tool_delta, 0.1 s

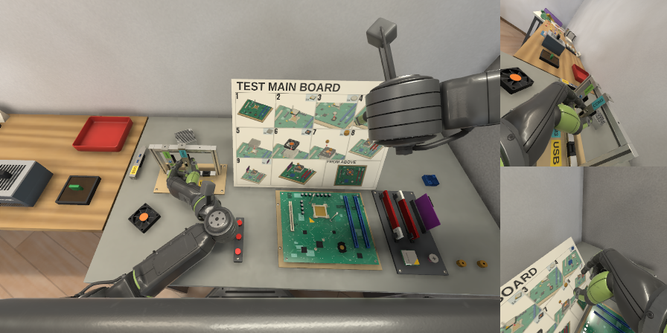R 245 314 328, -9 83 56, 97 -5 23, 19, tips 15 23 125, 15 70 125, 6 44 74, -10 40 66, -21 39 60. L -178 508 355, -5 19 98, 100 0 5, 4, tips 16 -34 124, 16 -60 126, 7 -45 64, -10 -42 57, -22 -41 52. Base. Head 0 56. Camera 587, 0 83 56, 100 0 0

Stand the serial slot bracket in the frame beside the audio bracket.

R500500500500500500500t500500500i499499500m500500499r500500500l500500499 L503499499503502503497t500494498i501508498m500501501r500500500l500500501 B500500500
